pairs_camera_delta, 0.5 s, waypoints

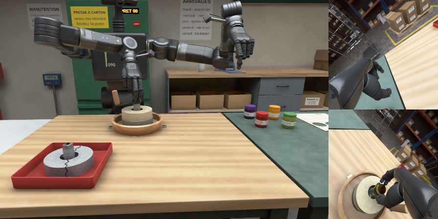R -117 -58 891, -1 96 27, 29 26 -92, 39, tips 14 20 124, 24 73 125, 6 74 125, -10 41 60, -22 40 54. L 258 -163 774, 0 96 27, -11 -27 96, 33, tips 15 -13 124, 15 -80 125, 6 -43 74, -10 -41 66, -21 -39 60. Camera 326, 0 -96 -27

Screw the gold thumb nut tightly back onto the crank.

R: position x=+0 y=-1 z=+0 rotation rx=+0.1 ry=-56.3 rz=-16.2 grip=+1 thumb thumb_x=+0 thumb_y=-1 thumb_z=+0 index index_x=+0 index_y=+1 index_z=+0 middle middle_x=+0 middle_y=+1 middle_z=+0 ring ring_x=+0 ring_y=+0 ring_z=+4 little little_x=+0 little_y=-1 little_z=+5 | L: position x=+1 y=+0 z=+1 grip=+1 thumb thumb_x=+0 thumb_y=+0 thumb_z=+0 index index_x=+0 index_y=+0 index_z=+0 middle middle_x=+0 middle_y=-1 middle_z=-1 ring ring_x=+0 ring_y=+0 ring_z=-1 little little_x=+0 little_y=+0 little_z=-1
